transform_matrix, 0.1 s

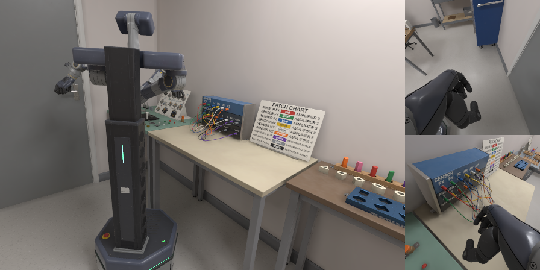R 515 -164 250, 40 -7 -91, -44 -89 -12, 21, tips 17 22 106, 17 72 108, 6 43 74, -10 40 66, -21 39 60. L 351 636 248, 34 28 -90, 85 -49 17, 11, tips 17 -28 107, 17 -66 107, 6 -43 74, -10 -41 66, -22 -39 59. Base. Camera -1150 -421 496, 95 3 -30, 5 -100 6
right matrix: 0.804 -0.437 0.403 0.515 -0.448 -0.891 -0.071 -0.164 0.390 -0.123 -0.913 0.250; gripper: 0.021; thumb: 0.017 0.022 0.106; index: 0.017 0.072 0.108; middle: 0.006 0.043 0.074; ring: -0.010 0.040 0.066; little: -0.021 0.039 0.060
left matrix: 0.391 0.855 0.341 0.351 0.827 -0.489 0.278 0.636 0.404 0.173 -0.898 0.248; gripper: 0.011; thumb: 0.017 -0.028 0.107; index: 0.017 -0.066 0.107; middle: 0.006 -0.043 0.074; ring: -0.010 -0.041 0.066; little: -0.022 -0.039 0.059
base: 0.000 0.000 0.000

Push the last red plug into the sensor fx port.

right matrix: 0.828 -0.362 0.428 0.502 -0.395 -0.919 -0.014 -0.126 0.398 -0.157 -0.904 0.249; gripper: 0.026; thumb: 0.016 0.018 0.106; index: 0.016 0.076 0.108; middle: 0.006 0.044 0.074; little: -0.021 0.040 0.059
left matrix: 0.392 0.855 0.341 0.351 0.826 -0.490 0.278 0.635 0.405 0.173 -0.898 0.248; middle: 0.006 -0.044 0.075; ring: -0.010 -0.041 0.065
